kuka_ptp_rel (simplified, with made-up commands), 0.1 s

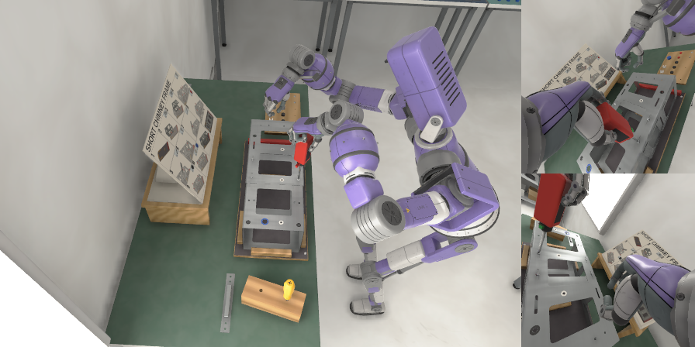R joints 83 39 -15 99 74 -94 -15, 562 -209 267, 13 11 -99, 66 73 17, 7, tips 17 31 107, 18 62 108, 7 44 74, -10 40 66. L joints 141 34 -82 113 86 -77 52, 468 -2 339, 2 -2 -100, -85 52 -2, 35, tips 11 -22 124, 24 -72 125, 6 -73 126, -10 -43 55. Torso joints 402. Base. Camera 594 816 1211, 1 -62 -78, -100 -4 3

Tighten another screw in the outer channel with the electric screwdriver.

R: PTP_REL {A1 0.43, A2 2.25, A3 1.03, A4 0.45, A5 0.59, A6 -1.94, A7 1.64}
R: GRIP(7.6)
L: PTP_REL {A1 0.49, A2 -0.32, A3 -0.18, A4 0.21, A5 -0.39, A6 -0.91, A7 2.19}
L: GRIP(20.3)
L: SET_thumb({thumb_x 1.0, thumb_y 0.3, thumb_z 0.3})
L: SET_middle({middle_x 0.3, middle_y 1.2, middle_z -0.6})
